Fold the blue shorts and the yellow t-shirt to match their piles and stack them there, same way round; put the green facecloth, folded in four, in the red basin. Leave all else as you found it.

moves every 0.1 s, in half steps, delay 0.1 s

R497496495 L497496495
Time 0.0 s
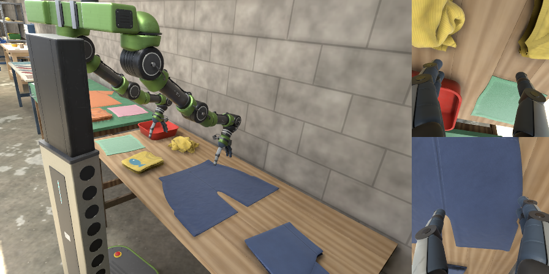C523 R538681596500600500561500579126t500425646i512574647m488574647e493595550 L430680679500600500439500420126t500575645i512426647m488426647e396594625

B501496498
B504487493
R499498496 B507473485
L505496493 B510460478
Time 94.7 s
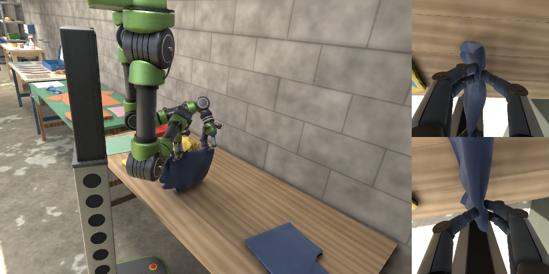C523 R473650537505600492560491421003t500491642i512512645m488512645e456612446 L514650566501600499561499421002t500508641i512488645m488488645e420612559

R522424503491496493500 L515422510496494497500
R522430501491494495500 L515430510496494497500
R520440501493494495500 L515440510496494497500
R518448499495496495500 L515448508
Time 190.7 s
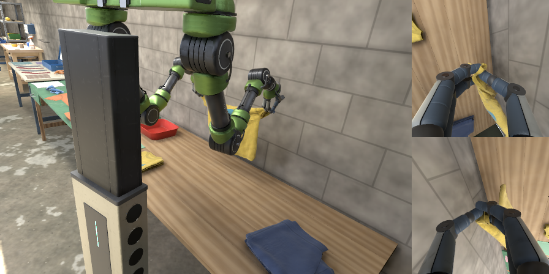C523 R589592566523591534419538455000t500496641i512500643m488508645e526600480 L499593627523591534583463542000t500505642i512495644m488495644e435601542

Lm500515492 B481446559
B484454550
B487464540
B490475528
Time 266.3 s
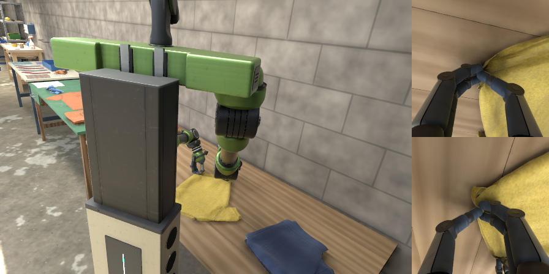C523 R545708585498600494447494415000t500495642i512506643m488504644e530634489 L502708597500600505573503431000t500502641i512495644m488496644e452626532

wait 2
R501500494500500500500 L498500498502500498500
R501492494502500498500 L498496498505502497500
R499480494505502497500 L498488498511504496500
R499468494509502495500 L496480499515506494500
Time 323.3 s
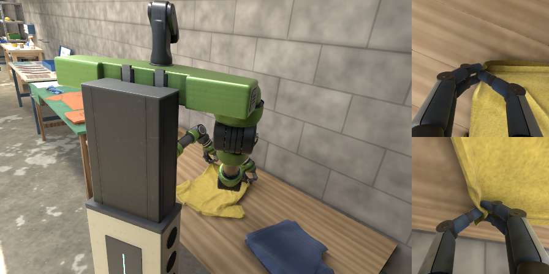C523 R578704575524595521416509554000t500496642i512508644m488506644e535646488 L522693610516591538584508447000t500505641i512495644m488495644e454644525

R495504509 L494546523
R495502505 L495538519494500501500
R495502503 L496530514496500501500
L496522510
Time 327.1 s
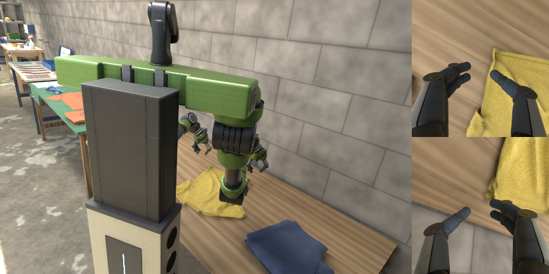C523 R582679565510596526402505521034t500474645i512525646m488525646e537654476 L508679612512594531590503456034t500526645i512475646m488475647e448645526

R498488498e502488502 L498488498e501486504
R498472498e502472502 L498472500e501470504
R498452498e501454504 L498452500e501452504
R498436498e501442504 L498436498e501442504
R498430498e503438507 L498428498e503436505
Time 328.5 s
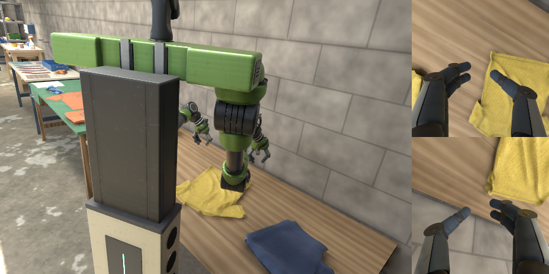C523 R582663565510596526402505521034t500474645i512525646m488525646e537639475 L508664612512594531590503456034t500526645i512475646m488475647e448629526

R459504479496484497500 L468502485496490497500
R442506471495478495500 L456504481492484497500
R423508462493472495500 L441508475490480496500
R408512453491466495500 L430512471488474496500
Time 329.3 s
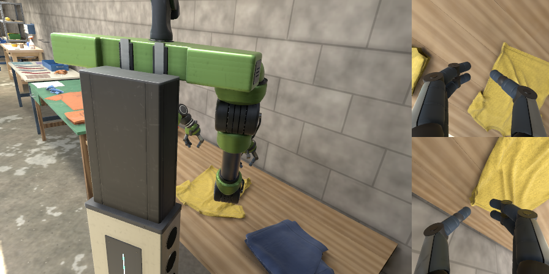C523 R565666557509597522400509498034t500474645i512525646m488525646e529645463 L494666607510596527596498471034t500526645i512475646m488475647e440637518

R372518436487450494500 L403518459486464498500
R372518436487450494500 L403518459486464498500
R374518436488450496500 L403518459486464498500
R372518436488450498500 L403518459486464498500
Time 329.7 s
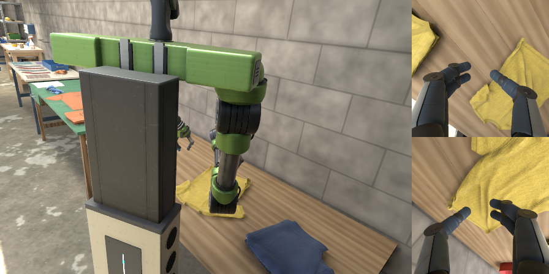C523 R543669546507598517406512468034t500474645i512525646m488525646e524649451 L478669600508597521599493493034t500526645i512475646m488475647e433642510

R372518436488450498500 L403518459486464498500
R372518436488450498500 L405516459486464498500
R372518436488448498500 L405516461488462500500
R372518436490448500500 L405518461488462500500
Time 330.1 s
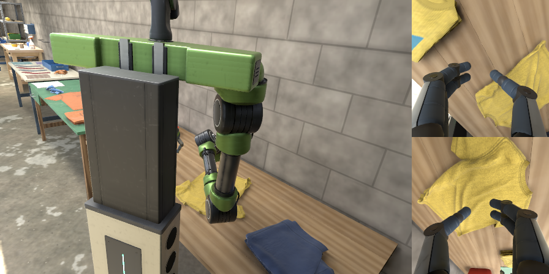C523 R523672536505599512418512444034t500474645i512525646m488525646e523650441 L463672594506599515599492512034t500526645i512475646m488475647e428646502

R374520436490450500500 L403518459488462500500
R374518436490450500500 L403518459488464502500
R372518436490450500500 L403516459488464502500
R374518436490450502500 L405518459488464502500
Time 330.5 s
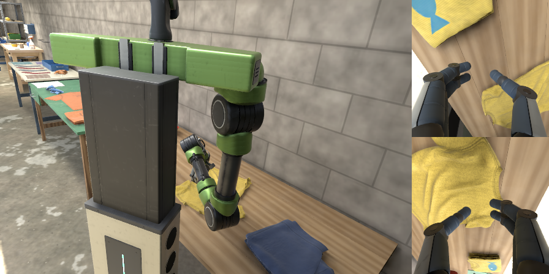C523 R503675527504600508436509424034t500474645i512525646m488525646e523651435 L448675588504599510594493532034t500526645i512475646m488475647e424648495

R380518439490452502500 L409518462490464502500
R388518442490454502500 L414516464490466502500
R401514448491460503500 L426514468491470503500
R416512457493466503500 L438510472493476503500
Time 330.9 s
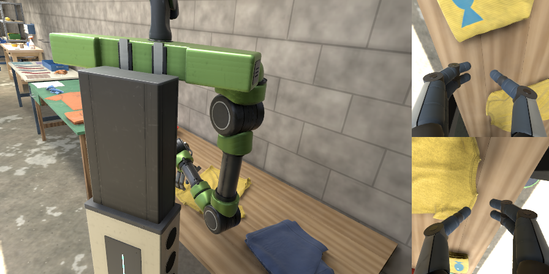C523 R485678517502600504458504410034t500474645i512525646m488525646e523651433 L434678582502600504587496550034t500526645i512475646m488475647e422649489

R435508466495474503500 L453508477495482503500
R451506474495480503500 L464506482495486503500
R470504483
R485502490 L489500494
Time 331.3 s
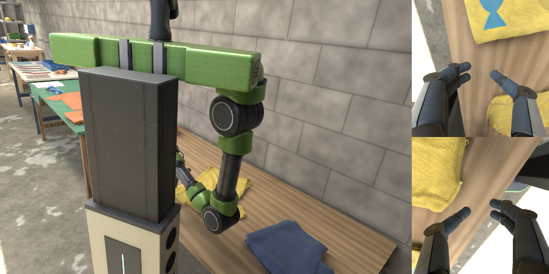C523 R473679512501600501473501404034t500474645i512525646m488525646e523651433 L425680578501600501581499559034t500526645i512475646m488475647e421650485

hold
hold
hold
hold
B500503496
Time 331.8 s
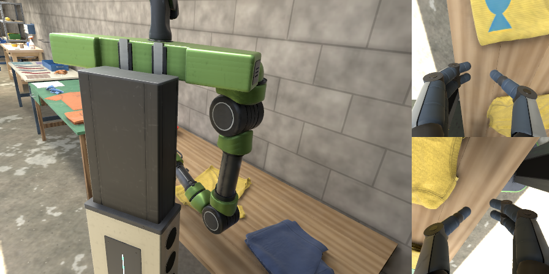C523 R471680511500600500475500403034t500474645i512525646m488525646e522651434 L424680578500600500579500561034t500526645i512475646m488475647e421650485

B500508489
B500514480
B499520472
B499525464
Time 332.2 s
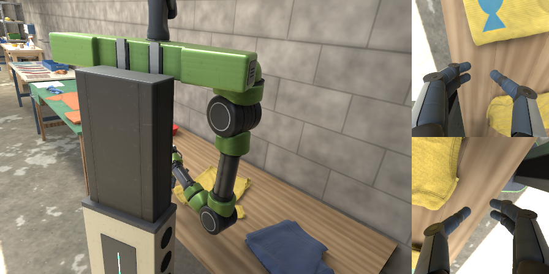C523 R471680512500600500471500404034t500474645i512525646m488525646e520651433 L426680581500600500582500558034t500526645i512475646m488475647e419650488

B500530456
B500535449
B500540442
B500544436
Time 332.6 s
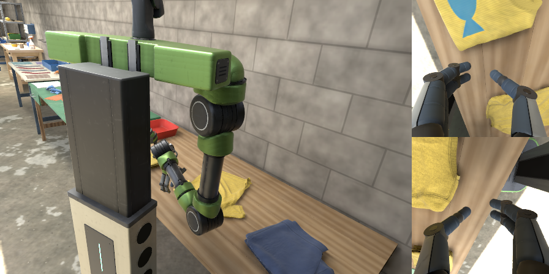C523 R469680515500600500461500408034t500474645i512525646m488525646e508651431 L432680588500600500588500548034t500526645i512475646m488475647e415650498

B501548431
B501552426
B502554422
B502556418
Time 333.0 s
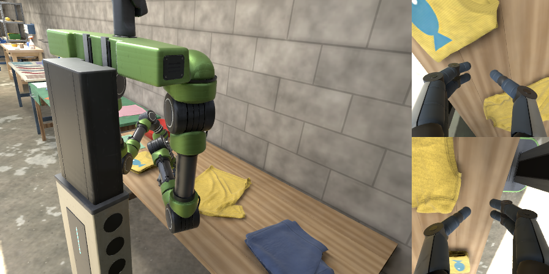C523 R467680522500600500441500419034t500474645i512525646m488525646e489651431 L448680602500600500596500527034t500526645i512475646m488475647e411650515

B502558416
B502559414
B502560414
B502560413
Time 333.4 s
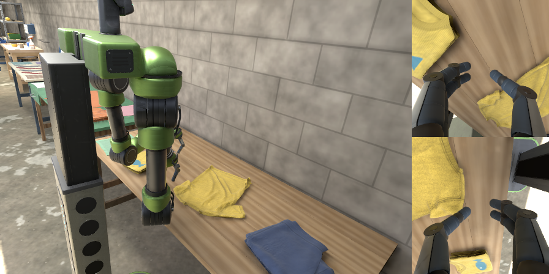C523 R467680529500600500425500434034t500474645i512525646m488525646e466651436 L465680611500600500600500506034t500526645i512475646m488475647e411650536

B502559414
B502558416
B501556419
B501554422
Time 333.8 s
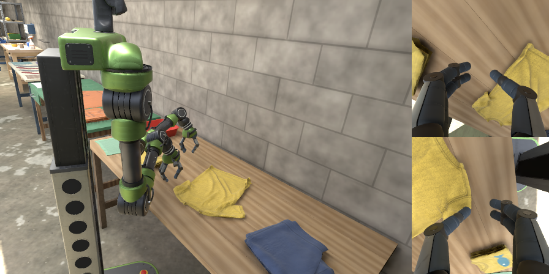C523 R468680538500600500410500457034t500474645i512525646m488525646e445651447 L490680617500600500598500478034t500526645i512475646m488475647e416650557

B501551426
L499498496 B501548431
B501544436
B501540442
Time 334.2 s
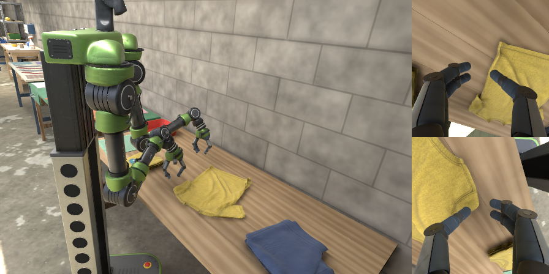C523 R472680544500600500403500477034t500474645i512525646m488525646e429651460 L509680617500600500591500458034t500526645i512475646m488475647e425650575

B500535449
B500530456
B500525464
B499520472
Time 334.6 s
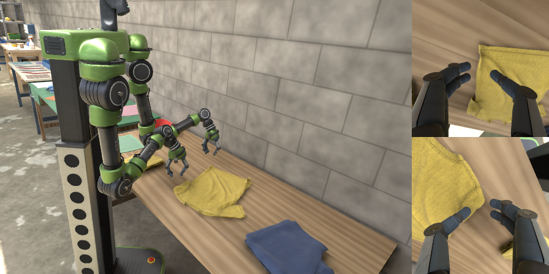C523 R475680547500600500400500491034t500474645i512525646m488525646e420651472 L522680614500600500584500446034t500526645i512475646m488475647e433650585

B499514480
B500508488
hold
hold
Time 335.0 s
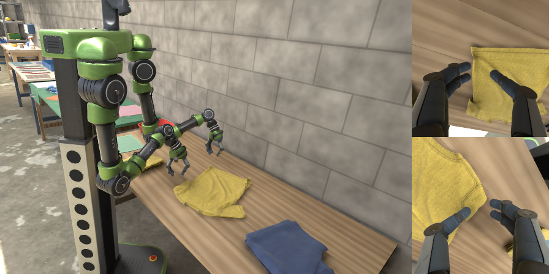C523 R476680549500600500400500496034t500474645i512525646m488525646e417651477 L526680613500600500581500441034t500526645i512475646m488475647e437650589

hold
hold
hold
R495510507500504500500t500499500i500501500m500501500 L493510507
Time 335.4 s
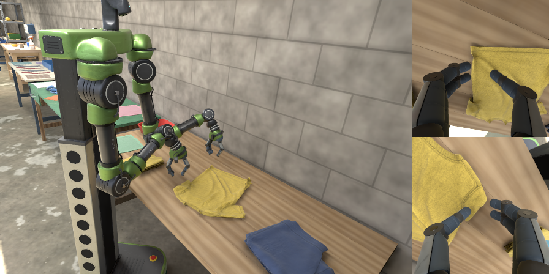C523 R476680548500600500400500496034t500474645i512525646m488525646e417651477 L526680613500600500581500441034t500526645i512475646m488475647e437650589

R492524515498510498500 L486524510498498498500
R488544524498516498500 L479546517498496498500
R485560530499520496500 L475562520497496495500
R485572532499520494500 L475574520497496495500
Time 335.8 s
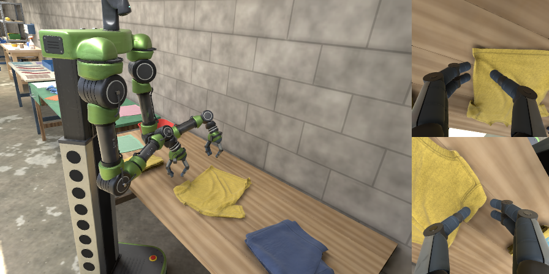C523 R475684551500600499400500501035t500473645i512526646m488526646e417651478 L525684615501600499582499442034t500526645i512475646m488475647e435650589

R490578527499520494500 L479580519
R493582521499518492500 L484584514499498496500
R496582514499516492500 L489582508499498496500
R497572508501512492500 L491574505
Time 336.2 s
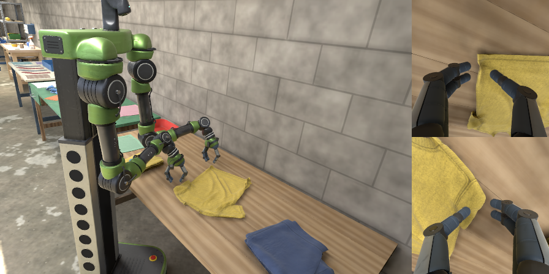C523 R473696555503600498401504512035t500473645i512526646m488526646e418651480 L522697618503600497582496443034t500526645i512475646m488475647e431651587

R497558504501508492500 L494560501
R498538502 L496538499500500498500
L496520499
hold
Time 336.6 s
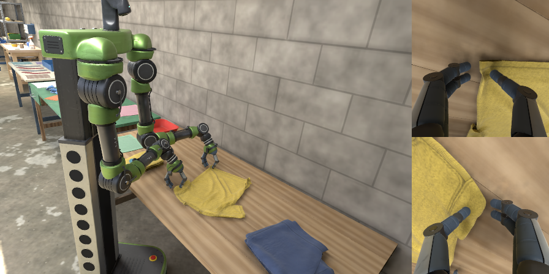C523 R473705556507600498402507516035t500473645i512526646m488526646e418651481 L521706618504600497583495444034t500526645i512475646m488475647e430651587

L498502500
hold
hold
hold
hold
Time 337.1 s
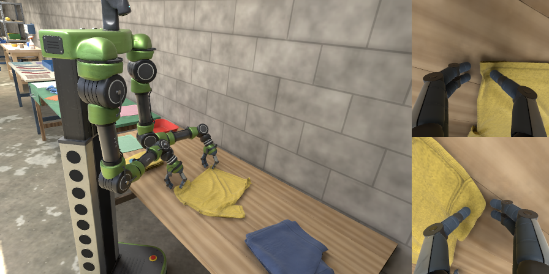C523 R473705556507600498402507516035t500473645i512526646m488526646e418651481 L521706618504600497583495444034t500526645i512475646m488475647e429651587

R498500498 L498496498
hold
hold
L498498498
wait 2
R498500498 L498500498
R498502498 L498502498
R498506498 L498504498
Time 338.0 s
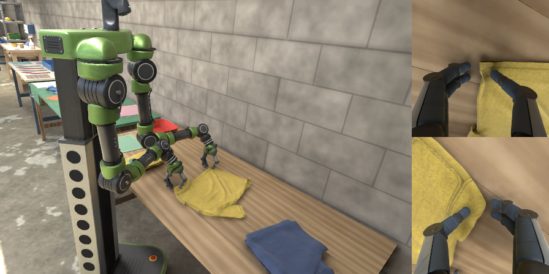C523 R473706556507600498402507516035t500473645i512526646m488526646e418651481 L521706618504600497583495444034t500526645i512475646m488475647e429651587

R498508498 L498506498
R498508498 L498508498
R500508498 L500508498
R500508498 L500508498
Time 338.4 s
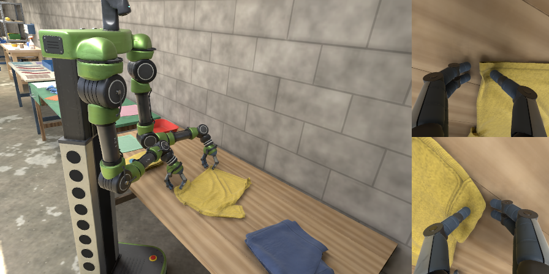C523 R473707556507600498402507516035t500473645i512526646m488526646e418651481 L521707618504600497583495444034t500526645i512475646m488475646e429651587

R500510498
R500510500 L498504498
hold
R500508498t500502500i500499500m500499500 Lt500498500i500501500m500501500
R502506498t500507498i500495499m500495499 L500504498t500492498i500506499m500506499
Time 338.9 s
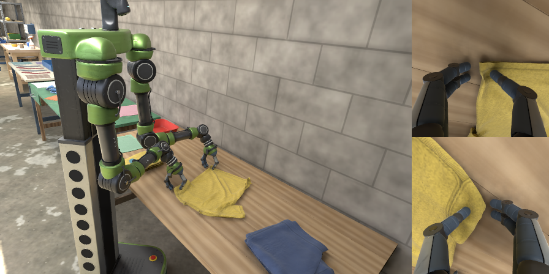C523 R473707556507600498402507516035t500473645i512525646m488526646e418651481 L521707618504600498583495444034t500526645i512475646m488475646e430651587

Rt500514496i500490498m500490498 L503504496t500485495i500511497m500511497
R505504497t500522491i500483495m500483495 Lt500477490i500518494m500519494
R505502497t500519493i500484496m500485496 L505502495t500483494i500514496m500515496
R505500497i500488497m500488497 Lt500492498m500509498
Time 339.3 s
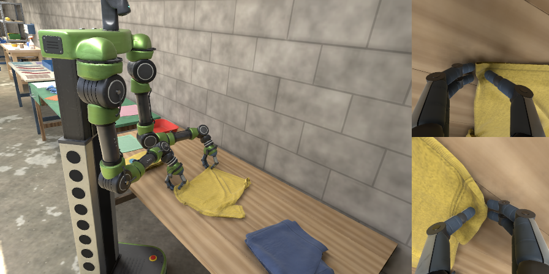C523 R474708556507600498402507516014t500486641i512517644m488517644e418651481 L522708618504600497583495444010t500512641i512485644m488485644e430651587

R504500499t500504500i500494499m500494499 L501500494t500503504i500500502m500500502
R502502498t500500502i500498501m500498501 L501504496t500505504i500498502m500498502
R504504499t500498503i500500501m500500502 L503506494t500506504i500497503m500497502
R505508497t500496503i500501501m500502502 L503508496t500505503m500497502
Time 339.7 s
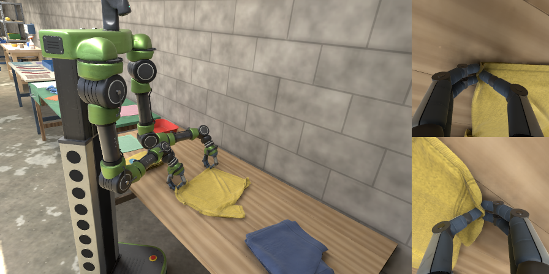C523 R475708556507600498402507516000t500493640i512510643m488510643e418651481 L522708617504600497583495444000t500507641i512490643m488491643e430651587

R507510497i500500501 L503508496
R507510497t500496503i500501502 L503508496t500504502
R507508497t500499502i500499501m500499501 L505508495t500501501i500501501m500501501
R507506497t500502500i500497500m500497500 Lt500497499i500504499m500504499
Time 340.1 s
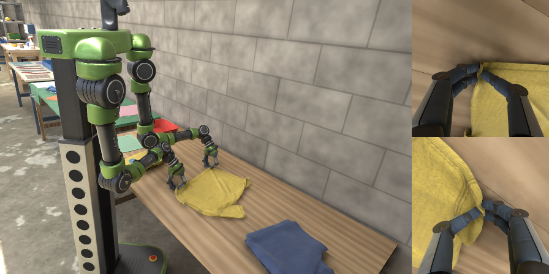C523 R475708556507600499402508516001t500492641i512511644m488511644e418650481 L523708617505600497583495444003t500509642i512489644m488489644e430651587

R507506497t500507497i500492497m500492497 L505506495t500491496i500508497m500508497
R507506497t500508497i500491497m500492497 L505506495t500488494i500511496m500511496
R505506497t500512494i500488495m500489495 Lt500486493i500512495m500512495
Rt500512494i500487495m500488495
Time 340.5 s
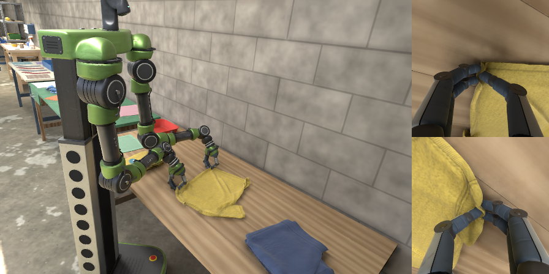C523 R476708556507600499402507516000t500494641i512509644m488509644e418651481 L524708616504600497583495444000t500506641i512492643m488492643e431651587

Rt500516491i500484493m500485493 L498504498t500484491i500514494m500514494
Rt500517491i500483493m500484493 Lt500483491m500515494
Rt500517490i500483492 L498506498i500515493m500515493
Rm500484493
R501506496i500483492 Lt500483490m500516493
hold
hold
Rt500517490
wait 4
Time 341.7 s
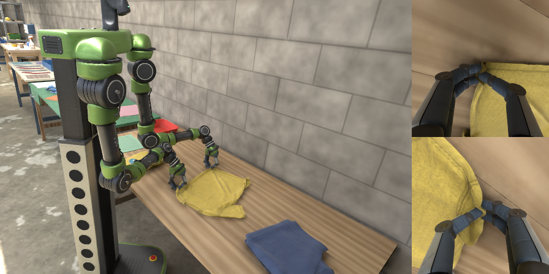C523 R477708556507600499402508516000t500495641i512508644m488508644e418651481 L524708616504600497583495444000t500505641i512493643m488493643e431651587

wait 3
R500502498 L498502498
R501498496500500502500 L500498498
R501490496 L501494496
R503480494499500504500 L501488496502500502500i500515493
R505470493499500506500 L503480494
R507462491501500506500 L503474494502500502500t500482490
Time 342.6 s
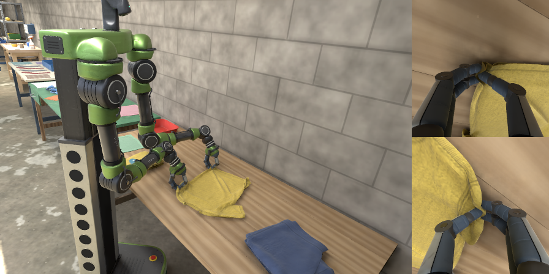C523 R477707555506600498401506516000t500495641i512508644m488507644e418651481 L524708616504600497583496444000t500505641i512494644m488494644e431651587

R510460489501500508500i500483492 L507470493503500505500i500515493
R512458486503500509500 L509468491
R517460484503500509500 L512470488505500507500m500516492
R521462481505500509500 L516472486505500507500i500516492
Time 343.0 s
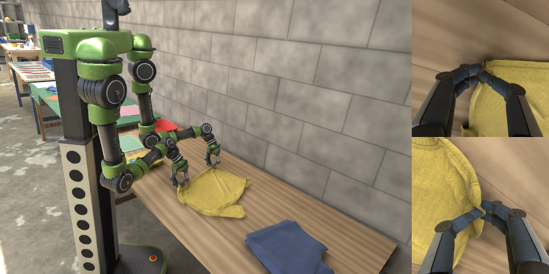C523 R479701554502600499401502516000t500495641i512508644m488507644e419650482 L525703615502600499583498444000t500505641i512494644m488493644e432651588

R528464478 L519474483505500509500
R533466473505500507500 L523474481505500509500
R539470470505500507500 L527476480507500509500
R541474468507500509500 L530478478507500509500
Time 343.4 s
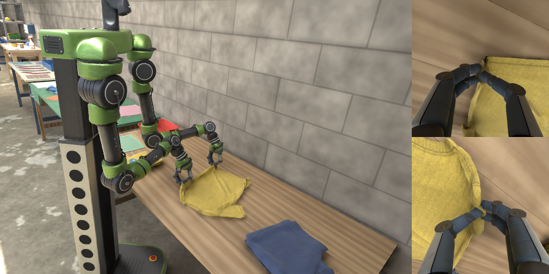C523 R483696551498600501401498516000t500495641i512508644m488507644e420650482 L528700613498600501583502444000t500505641i512494644m488493644e435650589

R543480468 L530484476507500509500
R543486468505500507500 L530488476507500509500
R541496468505500507500 L528496476507500509500
R541502468505500507500 L528500478509500509500
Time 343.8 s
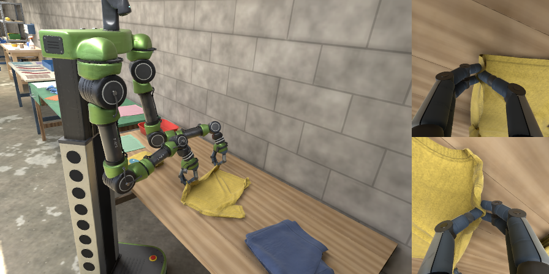C523 R490693546493600504402493516000t500495641i512508644m488507644e421650482 L533697610492600505582509444000t500505641i512494644m488493644e441649589

R539510470505500507500 L528506478507500509500
R539516470505500505500 L528508478507500509500
R537520471505500505500 L525512480507500509500
R535524473503500505500 L523514479507500509500
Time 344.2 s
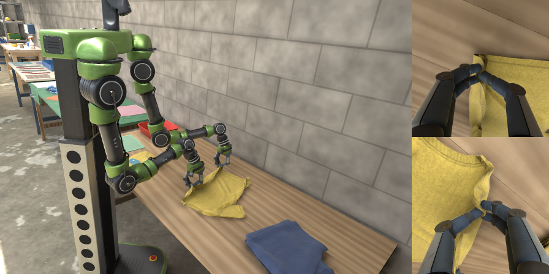C523 R496694542490599506402489516000t500495641i512508644m488507644e423650482 L537698607487599508582515444000t500505641i512494644m488493644e446648590

R532526477503500505500 L521518483507500509500
R528530478503500505500 L519520483507500509500
R523532481505500505500 L516520486507500507500
R519532483505500505500 L514520488505502507500
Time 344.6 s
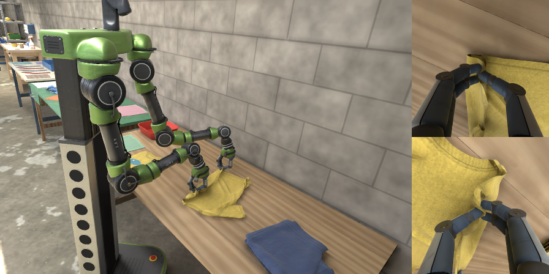C523 R502698538486599509402485515000t500495641i512508644m488507644e425650482 L541701604482598512581522445000t500505641i512494644m488493644e452647590

R514530486503500505500 L512518490505502505500
R512526490503500505500 L507518493503500505500
R509522491 L505514495503500505500
R507516495 L503510496
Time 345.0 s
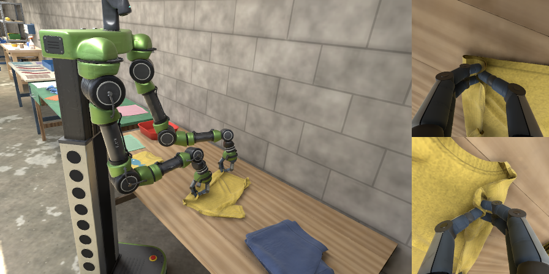C523 R504703536484598511403482515000t500495641i512508644m488507644e426650482 L543705603479597515580526445000t500505641i512494644m488493644e455646589

R503510496 L501506496
hold
hold
hold
hold
